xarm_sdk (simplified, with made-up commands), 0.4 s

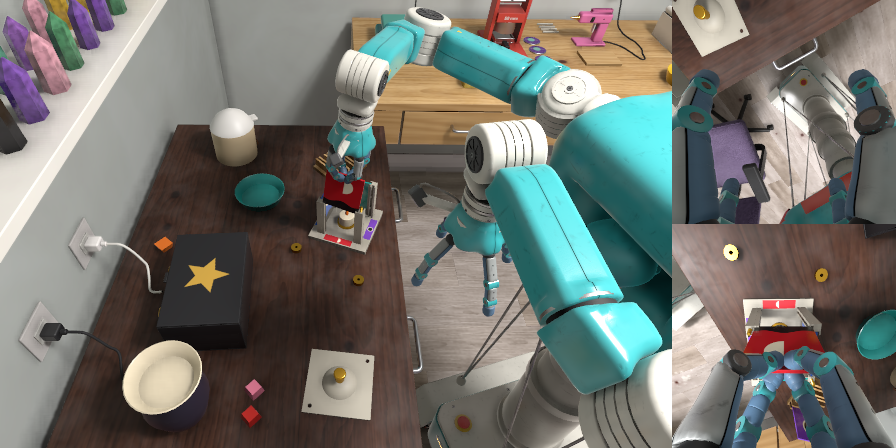R 434 -359 193, 8 -6 -99, 14 -99 7, 3, tips 0 -9 122, 9 0 122, 0 8 122, -8 0 122. L 350 -60 244, 0 0 -100, 0 -100 0, 126, tips 0 73 123, 73 0 123, 0 -73 123, -73 0 123. Camera 650 272 775, -20 -65 -73, -96 29 1
right.set_servo_cartesian([434.2, -358.9, 193.4, 176.0, -4.3, 8.1])
right.set_gripper_position(21)
right.move_thumb(0.0, -8.9, 121.8)
right.move_index(8.7, 0.0, 122.4)
right.move_middle(0.0, 7.6, 122.3)
right.move_ring(-7.7, 0.0, 122.1)
left.set_servo_cartesian([349.6, -60.4, 244.3, -180.0, 0.1, 0.0])
left.set_gripper_position(850)
left.move_thumb(0.0, 72.7, 123.1)
left.move_index(72.8, 0.0, 123.1)
left.move_middle(0.0, -72.8, 123.1)
left.move_ring(-72.8, 0.0, 123.1)

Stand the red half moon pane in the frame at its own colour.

right.set_servo_cartesian([440.4, -363.1, 173.0, 178.7, -1.8, 8.0])
right.set_gripper_position(0)
right.move_thumb(0.0, 1.1, 115.9)
right.move_index(-8.7, 0.0, 111.0)
right.move_middle(-1.0, -10.4, 110.3)
right.move_ring(9.6, 0.0, 110.7)
left.set_servo_cartesian([349.6, -60.4, 244.4, -180.0, 0.0, 0.0])
